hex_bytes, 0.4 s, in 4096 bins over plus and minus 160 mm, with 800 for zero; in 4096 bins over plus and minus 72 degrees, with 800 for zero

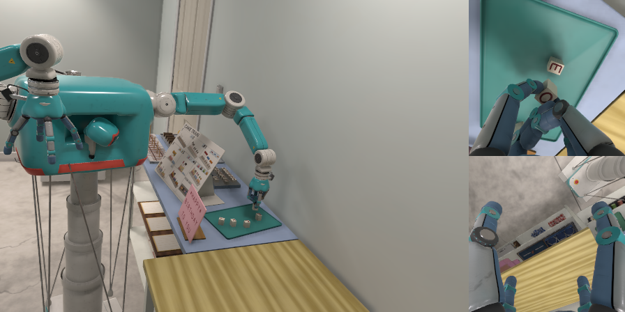R -388 317 763, 0 100 0, 81 0 58, 126, tips 0 -73 123, 72 0 123, 0 72 123, -72 0 123. L 197 680 1336, 0 100 0, 99 0 12, 0, tips 0 -24 80, 15 0 125, 0 5 97, -12 0 123. Base. Camera 759, 5 34 94, 99 -15 0

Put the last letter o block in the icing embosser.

8048007FE800800800000800800800800800800800800800800800800DA97327F88427FE786FFF800800800800800800800800800800800800800800800
